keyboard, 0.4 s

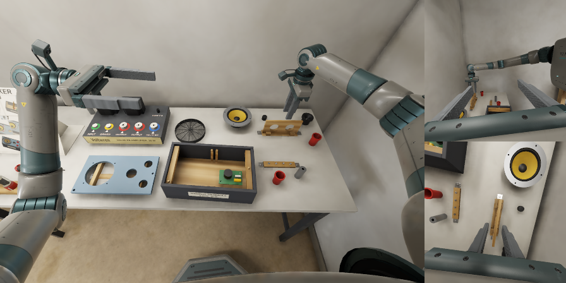R 340 578 617, 0 100 0, 1 0 100, 38. L -172 283 391, 100 7 -2, -1 -13 -99, 128. Base. Camera 725, 0 79 62, 100 0 0

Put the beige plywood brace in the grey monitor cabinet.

R> d2 f36 w4
